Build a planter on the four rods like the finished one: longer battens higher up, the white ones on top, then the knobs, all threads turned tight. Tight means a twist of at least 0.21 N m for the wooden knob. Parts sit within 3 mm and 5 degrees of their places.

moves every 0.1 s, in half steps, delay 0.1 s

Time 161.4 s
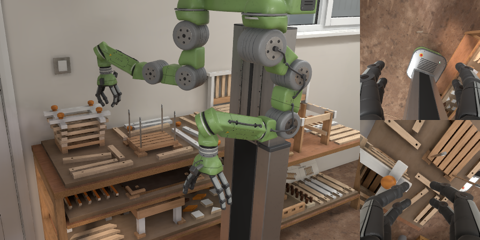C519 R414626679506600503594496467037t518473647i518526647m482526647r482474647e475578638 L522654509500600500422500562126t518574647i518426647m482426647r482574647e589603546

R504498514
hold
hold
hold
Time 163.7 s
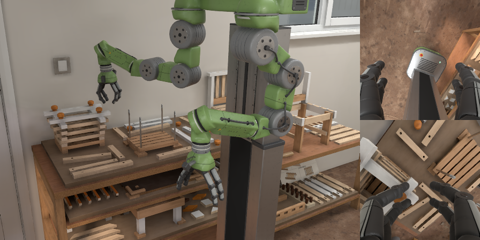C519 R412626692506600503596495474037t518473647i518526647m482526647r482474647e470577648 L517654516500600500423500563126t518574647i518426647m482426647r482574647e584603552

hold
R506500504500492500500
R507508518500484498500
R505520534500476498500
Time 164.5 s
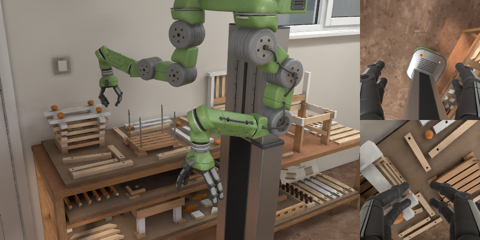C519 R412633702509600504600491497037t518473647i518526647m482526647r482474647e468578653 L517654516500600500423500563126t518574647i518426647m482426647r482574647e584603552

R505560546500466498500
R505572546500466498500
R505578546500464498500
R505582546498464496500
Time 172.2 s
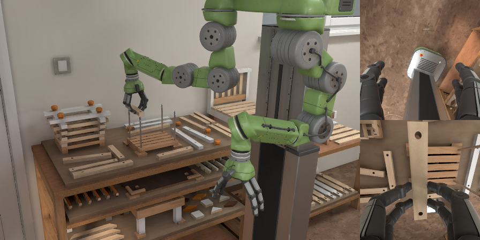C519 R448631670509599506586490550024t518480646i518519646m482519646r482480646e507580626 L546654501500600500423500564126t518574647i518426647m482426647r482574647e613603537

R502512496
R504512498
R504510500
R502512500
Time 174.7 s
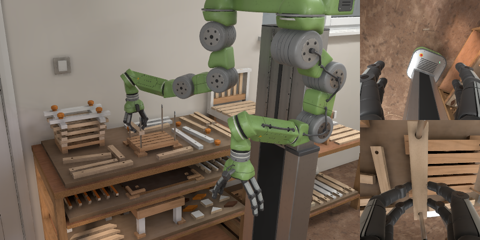C519 R447655669509599506586489550023t518480646i518519646m482519646r482480646e508591626 L546654501500600500423500564126t518574647i518426647m482426647r482574647e613603537

R504538498
R502540498
R502540498
R502538498
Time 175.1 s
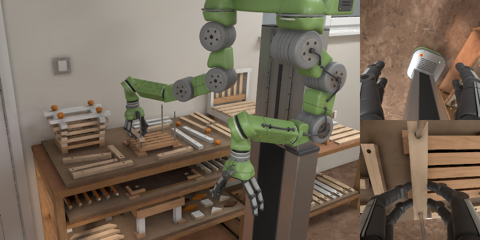C519 R448664669509599506586489550023t518480646i518519646m482519646r482480646e508594626 L546654501500600500423500564126t518574647i518426647m482426647r482574647e613603537

R502534498
R502528498
R502520498
R504510498
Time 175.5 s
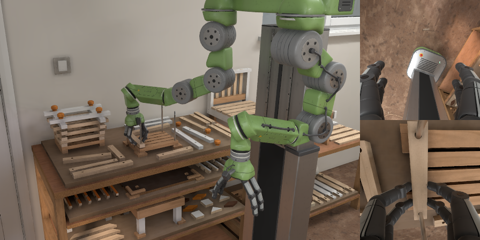C519 R447672669509599506586489550023t518480646i518519646m482519646r482480646e507597626 L546654501500600500423500564126t518574647i518426647m482426647r482574647e613603537

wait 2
Rt500504499i500494498m500494498r500507498
Rt500501500i500499500m500499500r500501500
Rt500499500i500501500m500501500r500499500
Rt500498500i500502500m500502500r500499500
Rt500498500i500502500m500502500r500498500
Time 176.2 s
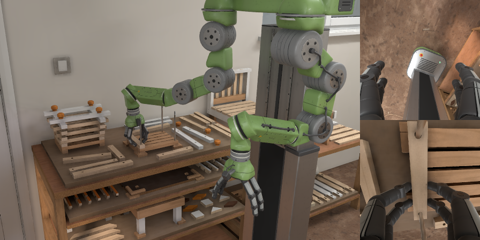C519 R448673669509599506586490550026t518478646i518520647m482521647r482478647e507597626 L546654501500600500423500564126t518574647i518426647m482426647r482574647e613603537

Rt500497500i500503500m500503500r500497500
Ri500503500m500503500r500497500
Ri500504500m500504500r500497500
Rt500499500
Rt500499500
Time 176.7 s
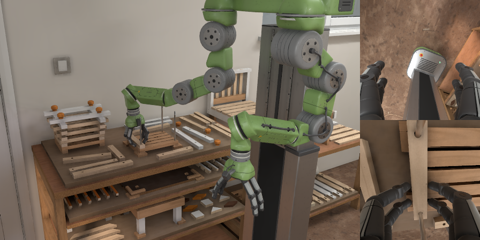C519 R448673669509599506586490550033t518475646i518524647m482524647r482475647e507597626 L546654501500600500423500564126t518574647i518426647m482426647r482574647e613603537

R500484498
R500460498t500499500i500501500m500501500
R500434500500504500500
R500410500500508500500
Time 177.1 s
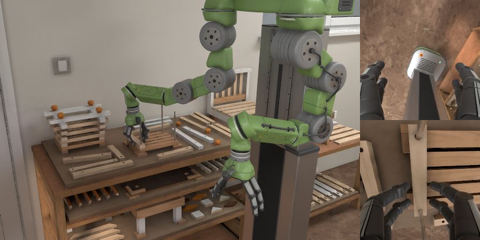C519 R447669669509599506586490550036t518474646i518526647m482526647r482474647e508596626 L546654501500600500423500564126t518574647i518426647m482426647r482574647e613603537

R494406502500516502500
R490420504500526504500
R488438506500534504500
R486450506502538502500
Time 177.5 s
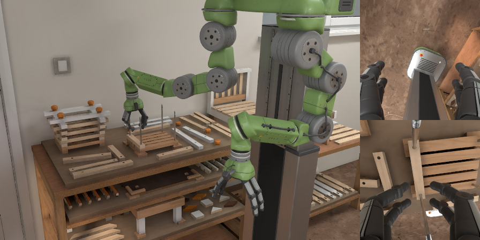C519 R446651670507600505592491539037t518474646i518526647m482526647r482474647e507591626 L546654501500600500423500564126t518574647i518426647m482426647r482574647e613603537

R484462507502538502500
R486470506500538504500
R488476504500538504500
R488482502500538504500
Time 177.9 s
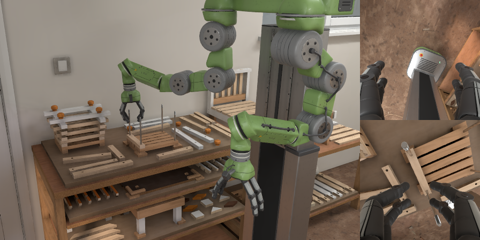C519 R443643671506600504599494512037t518474646i518526647m482526647r482474647e504588628 L546654501500600500423500564126t518574647i518426647m482426647r482574647e613603537

R488488502500538504500
R488490502500538504500
R488494500500536504500
R488498500500536504500
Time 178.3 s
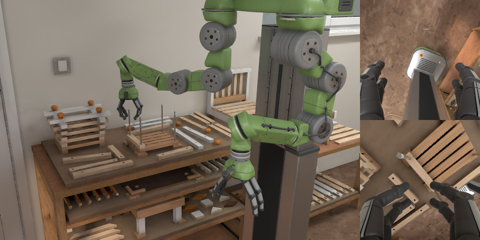C519 R440640672504600503598496483037t518474646i518526647m482526647r482474647e502587630 L546654501500600500423500564126t518574647i518426647m482426647r482574647e613603537

R490502500500538504500
R490500500500538504500
R492500498500538504500
R492502498500538504500
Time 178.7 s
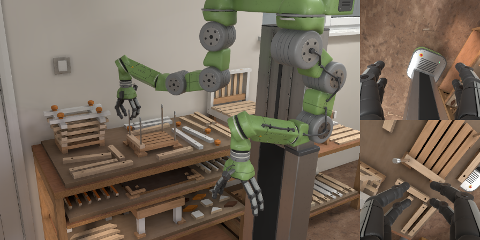C519 R437640672502600502590499456037t518474646i518526647m482526647r482474647e500589631 L546654501500600500423500564126t518574647i518426647m482426647r482574647e613603537

R492504498500538504500
R492504496498538504500
R492504496498538504500
R492504496498538502500
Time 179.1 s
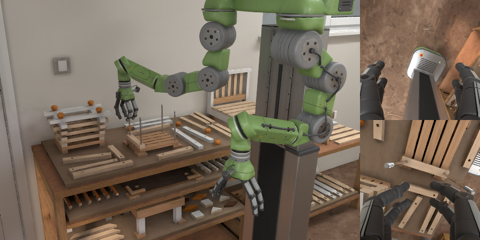C519 R434641672500600501574500432037t518474646i518526647m482526647r482474647e499591631 L546654501500600500423500564126t518574647i518426647m482426647r482574647e613603537

R492506494498538502500
R492506494498538502500
R494506494498538502500
R494506492498538504500
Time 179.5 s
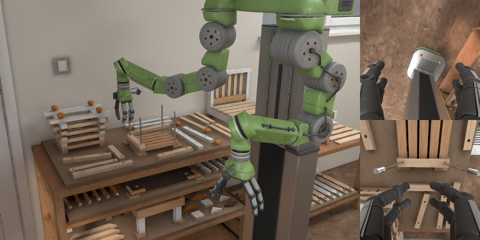C519 R432643671499600499551500414037t518474646i518526647m482526647r482474647e498592632 L546654501500600500423500564126t518574647i518426647m482426647r482574647e613603537

R494508492498536504500
R494510492498536502500
R496512492498538502500
R496512490498538502500
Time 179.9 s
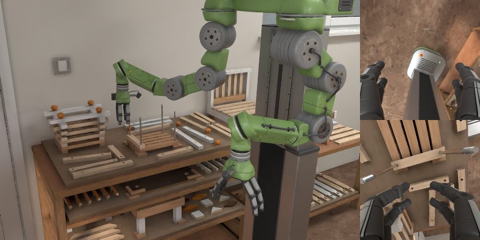C519 R430645670497600499525499403037t518474646i518526647m482526647r482474647e498594632 L546654501500600500423500564126t518574647i518426647m482426647r482574647e613603537

R496514490496538502500
R496514490496538502500
R498516488496538502500
R498518488496538502500
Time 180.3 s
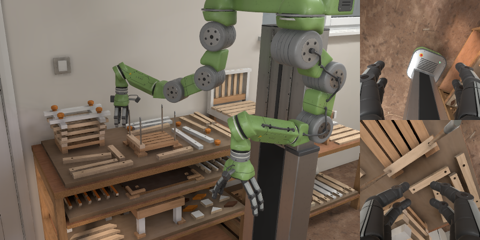C519 R429648668495600497500497400037t518474646i518526647m482526647r482474647e498597631 L546654501500600500423500564126t518574647i518426647m482426647r482574647e613603537

R498520488496538502500
R498520488496538502500
R498520486496538502500
R497520484496538500500
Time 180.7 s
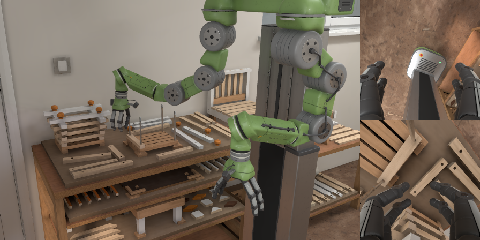C519 R427653666493600496468494405037t518474646i518526647m482526647r482474647e499600630 L546654501500600500423500564126t518574647i518426647m482426647r482574647e613603537

R499520484496538500500
R499520484496536502500
R501522482494538502500
R501522482494538500500
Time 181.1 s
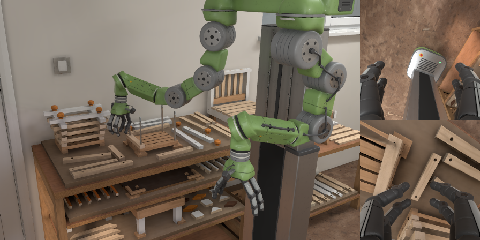C519 R427658662491600495443491418037t518474646i518526647m482526647r482474647e500603628 L546654501500600500423500564126t518574647i518426647m482426647r482574647e613603537

R499522482494538500500
R499522482494538502500
R501520484496532500500
R502514486496526500500
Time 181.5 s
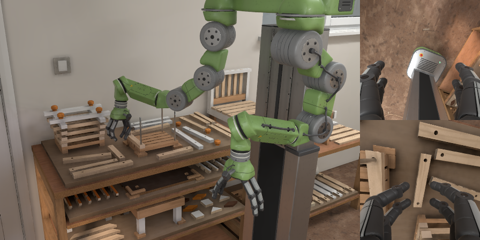C519 R426662659490599494424488436037t518474646i518526647m482526647r482474647e501605627 L546654501500600500423500564126t518574647i518426647m482426647r482574647e613603537

R502508492498516500500
hold
R502498498500502502500
hold
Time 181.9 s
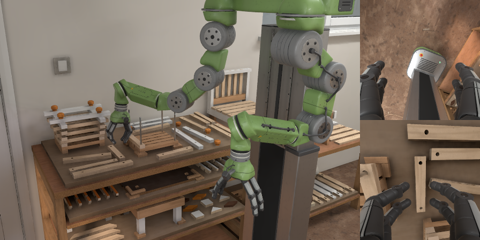C519 R426666657489599493415487449037t518474646i518526647m482526647r482474647e502606626 L546654501500600500423500564126t518574647i518426647m482426647r482574647e613603537

R502498500500500500500
hold
hold
R492510508
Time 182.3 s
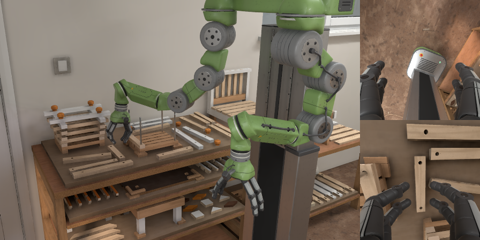C519 R426666657488599493415487450037t518474646i518526647m482526647r482474647e502606626 L546654501500600500423500564126t518574647i518426647m482426647r482574647e613603537

R483524521
R473538533
R465546539
R473544531
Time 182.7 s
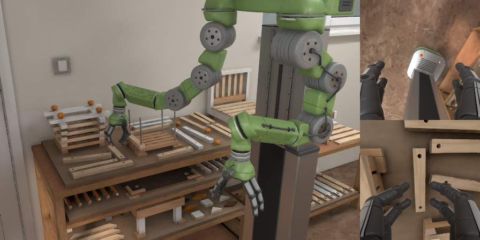C519 R422671661489599493415487450037t518474646i518526647m482526647r482474647e497604629 L546654501500600500423500564126t518574647i518426647m482426647r482574647e613603537

R487538516500500502500
R498532506
R504522500
R504512498
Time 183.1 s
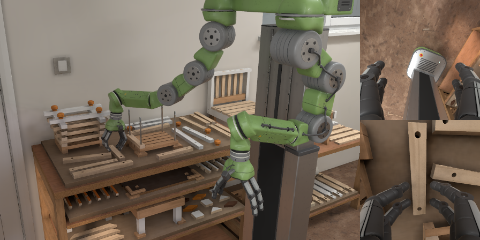C519 R418680666489599493415486450037t518474646i518526647m482526647r482474647e491601633 L546654501500600500423500564126t518574647i518426647m482426647r482574647e613603537

hold
hold
R502498500
hold
Rr500499500
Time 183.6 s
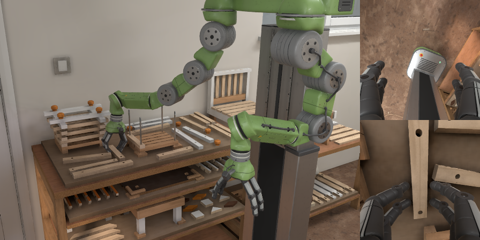C519 R418682666488599493415486450037t518474646i518526647m482526647r482474647e491601633 L546654501500600500423500564126t518574647i518426647m482426647r482574647e613603537

Rt500505500i500495500m500495500r500505500
hold
Ri500495500m500495500r500505500
Rt500505500i500495500m500495500r500505500
Rt500505500i500495500m500495500r500505500
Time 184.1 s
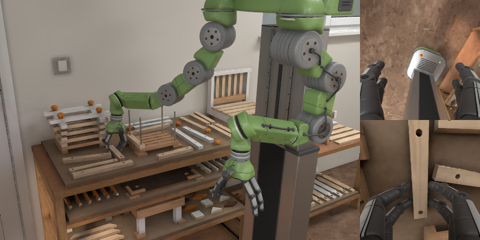C519 R418682666488599493415486450028t518478646i518522647m482522647r482478647e491601633 L546654501500600500423500564126t518574647i518426647m482426647r482574647e613603537

Rt500501500i500499500m500499500r500501500
Rt500503499i500494498m500494498r500506498
Rt500506497i500488496m500489496r500511496
Rt500509497i500485495m500485495r500514495
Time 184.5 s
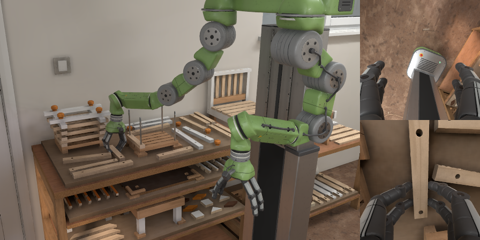C519 R418682666488599493415486450025t518480647i518521647m482521647r482480647e491601633 L546654501500600500423500564126t518574647i518426647m482426647r482574647e613603537

Ri500487495m500486495
R504486498
R506466496m500488496
R506438496t500509497
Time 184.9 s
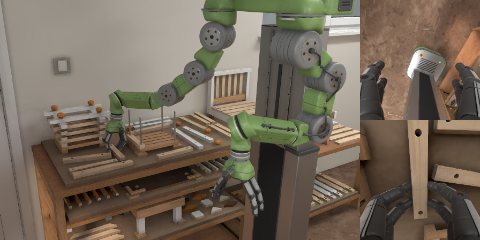C519 R418680665488599493415486450023t518480647i518519646m482519646r482480647e492601633 L546654501500600500423500564126t518574647i518426647m482426647r482574647e613603537

R506412496
R506398496
R504394498
R502394500e494470504 Le500502500
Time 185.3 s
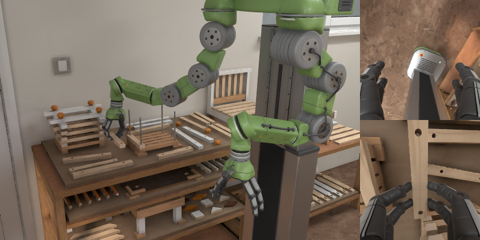C519 R419661665488599493415486450023t518480646i518519646m482519646r482480647e495602631 L546654501500600500423500564126t518574647i518426647m482426647r482574647e613603537

R502394500
R504396500
R508400502
R518416507
